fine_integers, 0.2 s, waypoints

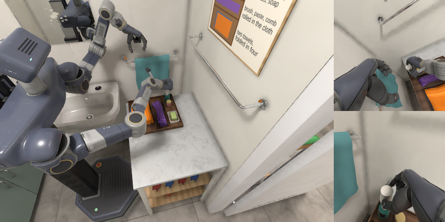R 600 308 142, 14 53 -84, 97 8 21, 19, tips 15 23 124, 15 69 125, 7 45 63, -10 42 56, -22 42 51. L 437 353 411, 1 -9 -100, -98 -18 0, 56, tips 15 -11 125, 24 -82 125, 7 -82 125, -10 -41 66, -21 -39 59. Base. Camera 404 -550 850, 15 66 -74, 97 -23 -1
59984,30803,14235,-18267,-21126,-7395,1917,1512,2320,12419,1526,6938,12511,659,4536,6263,-1050,4236,5589,-2194,4159,5103,43747,35276,41115,23616,-19753,1085,5597,1506,-1124,12472,2359,-8223,12535,651,-8218,12520,-996,-4051,6636,-2122,-3900,5948,0,0,0

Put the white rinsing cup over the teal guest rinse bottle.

60078,30625,13819,-18267,-21125,-7395,384,1603,3194,12235,1623,6202,12423,661,4538,6255,-1072,4261,5552,-2134,4096,5101,43739,35271,41116,23618,-19753,1081,5599,1508,-1103,12471,2368,-8276,12537,646,-8187,12526,-1001,-4068,6605,-2139,-3945,5909,9,-2,3
